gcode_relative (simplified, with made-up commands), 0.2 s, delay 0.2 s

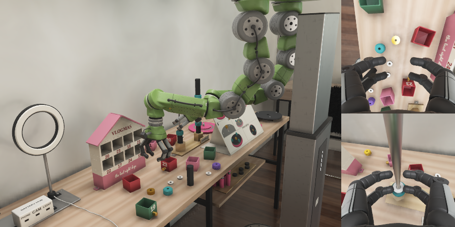R 515 105 153, 75 18 -63, 23 -97 0, 19, tips 18 -17 131, 18 17 131, -18 18 131, -18 -17 131. L 368 451 131, -1 11 -99, 100 6 0, 46, tips 18 31 131, 18 -31 130, -18 -31 131, -18 31 131. Base. Camera -413 1283 674, 61 -74 -29, -78 -63 -4

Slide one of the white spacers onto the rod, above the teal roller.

T1 G91 G1 X0.0 Y0.0 Z0.0 A0.0 B0.0 C0.0 S19.1
T2 G91 G1 X0.0 Y0.0 Z0.0 A0.0 B0.0 C0.0 S45.9
